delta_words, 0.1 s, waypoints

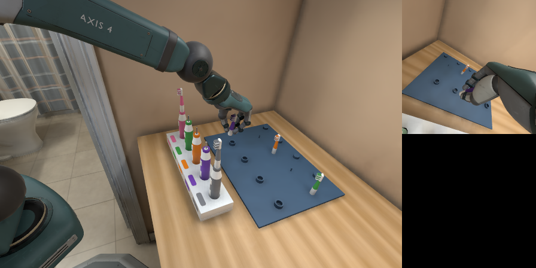R 92 326 460, -2 99 16, 98 -1 19, 5, tips 15 36 124, 21 56 126, 4 55 126. Base. Camera 485, 1 61 79, 100 -2 0

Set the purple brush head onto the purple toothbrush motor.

R left 51 up 31 near 52 cw 3 close 5t500504499i500497499m500498499 B500500500
